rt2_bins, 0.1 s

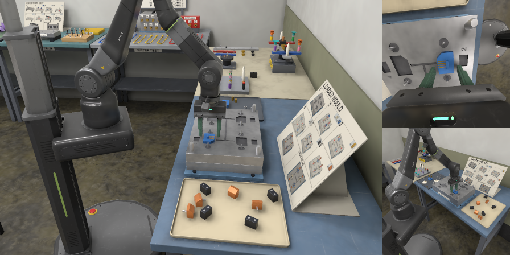R 434 -265 105, 0 1 -100, -92 40 1, 53. Base. Camera 104 -1207 687, 23 84 -49, 96 -28 -2

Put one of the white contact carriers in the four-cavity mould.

0 132 141 137 128 128 130 144 128 128 128
